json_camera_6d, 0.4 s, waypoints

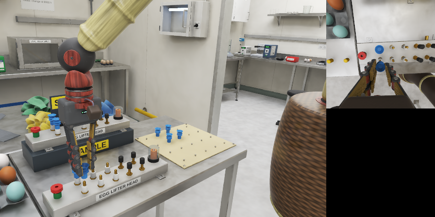R -206 144 657, -4 95 30, 75 -17 64, 24. Base. Camera 1319, 5 -95 -31
{"arm": {"position": [-0.206, 0.144, 0.657], "rotation": [-0.657, -0.253, 0.710, 0.753, -0.173, 0.635], "gripper": 0.024}, "base": [0.000, 0.000, 0.000]}

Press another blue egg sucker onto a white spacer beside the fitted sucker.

{"arm": {"position": [-0.209, 0.147, 0.658], "rotation": [-0.657, -0.223, 0.720, 0.754, -0.216, 0.621], "gripper": 0.000}, "base": [0.000, 0.000, 0.000]}
